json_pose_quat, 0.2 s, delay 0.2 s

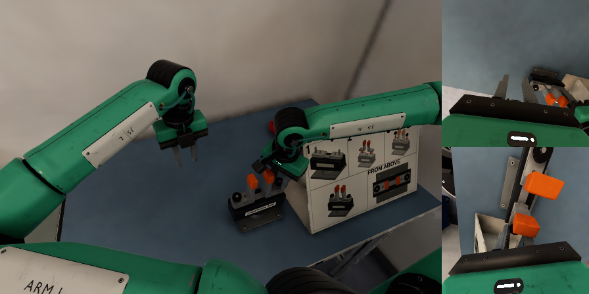R 456 237 123, 6 -4 -100, 56 83 0, 25. L 408 485 232, -2 -2 -100, 56 -83 0, 30. Base. Camera 40 334 648, 71 12 -70, 15 -99 -2
{"right": {"position": [0.456, 0.237, 0.123], "rotation": [0.035, 0.292, 0.956, -0.011], "gripper": 0.025}, "left": {"position": [0.408, 0.485, 0.232], "rotation": [0.005, 0.956, 0.293, -0.011], "gripper": 0.030}, "base": [0.000, 0.000, 0.000]}

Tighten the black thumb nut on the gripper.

{"right": {"position": [0.457, 0.237, 0.123], "rotation": [0.028, 0.664, 0.747, -0.023], "gripper": 0.000}, "left": {"position": [0.408, 0.484, 0.232]}}
